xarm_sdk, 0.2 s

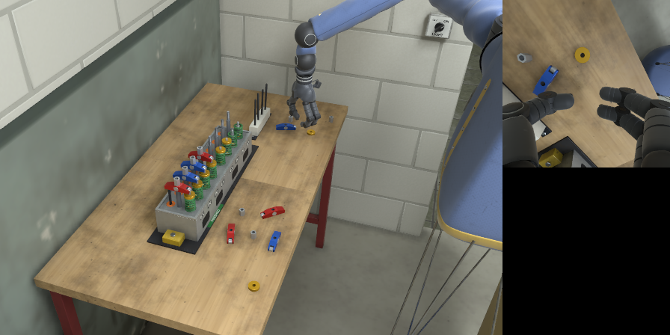R 698 -561 82, 0 0 -100, -81 59 0, 35, tips 0 -29 159, 15 29 160, -15 28 160. Base. Camera 251 1156 1162, 29 -75 -60, -93 -36 0
arm.set_servo_cartesian([697.8, -561.3, 82.0, 179.9, -0.1, -125.8])
arm.set_gripper_position(197)
arm.move_thumb(0.0, -29.5, 158.7)
arm.move_index(15.2, 28.5, 160.0)
arm.move_middle(-15.2, 28.0, 160.1)
base.move(0.0, 0.0, 0.0)

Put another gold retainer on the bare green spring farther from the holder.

arm.set_servo_cartesian([675.8, -600.4, 58.1, 180.0, -0.1, -125.9])
arm.move_thumb(0.0, -30.0, 158.7)
arm.move_index(15.2, 28.7, 159.9)
arm.move_middle(-15.2, 28.1, 160.6)
